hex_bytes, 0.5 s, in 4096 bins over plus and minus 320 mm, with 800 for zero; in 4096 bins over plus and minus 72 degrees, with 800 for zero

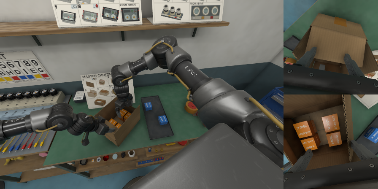R -110 575 422, 0 100 0, 56 0 83, 110. L -206 583 306, 28 87 40, -82 0 57, 80. Base. Head -29 45. Camera 755, 0 71 70, 100 0 0

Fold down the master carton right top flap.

8037398CF8008008000007F08039178026BE80445F800800800800800
